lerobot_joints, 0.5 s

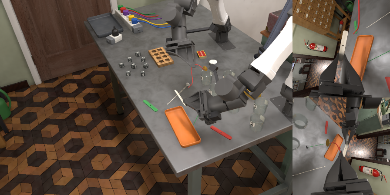R joints 41 30 66 39 65 85, 400 144 210, 20 73 -65, 47 51 72, 0. L joints -12 -2 134 -6 54 89, 462 245 137, 76 -45 -48, -58 -11 -81, 14. Camera 748 987 828, -15 -75 -64, -96 26 -9
{"right_j1.pos": 41.1, "right_j2.pos": 30.4, "right_j3.pos": 66.3, "right_j4.pos": 39.0, "right_j5.pos": 65.3, "right_j6.pos": 85.4, "right_grip.pos": 0, "left_j1.pos": -11.9, "left_j2.pos": -1.5, "left_j3.pos": 134.2, "left_j4.pos": -6.2, "left_j5.pos": 53.6, "left_j6.pos": 89.2, "left_grip.pos": 18}

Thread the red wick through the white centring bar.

{"right_j1.pos": 41.1, "right_j2.pos": 32.9, "right_j3.pos": 68.0, "right_j4.pos": 29.5, "right_j5.pos": 65.1, "right_j6.pos": 90.1, "right_grip.pos": 0, "left_j1.pos": -11.9, "left_j2.pos": -1.5, "left_j3.pos": 134.2, "left_j4.pos": -6.2, "left_j5.pos": 53.6, "left_j6.pos": 89.2, "left_grip.pos": 14}
